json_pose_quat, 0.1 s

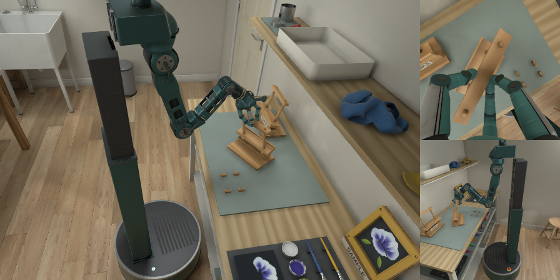R 487 -44 234, 27 -30 -92, -94 -30 -18, 15, tips 0 -36 152, 5 3 154, -5 3 153. Base. Camera -144 -913 1035, 33 68 -66, 92 -39 6
{"arm": {"position": [0.487, -0.044, 0.234], "rotation": [0.037, 0.779, -0.592, 0.202], "gripper": 0.015, "thumb": [0.000, -0.036, 0.152], "index": [0.005, 0.003, 0.154], "middle": [-0.005, 0.003, 0.153]}, "base": [0.000, 0.000, 0.000]}

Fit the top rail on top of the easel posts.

{"arm": {"position": [0.488, -0.044, 0.234], "gripper": 0.052, "thumb": [0.000, -0.057, 0.152], "index": [-0.023, -0.013, 0.132], "middle": [0.021, -0.012, 0.133]}}
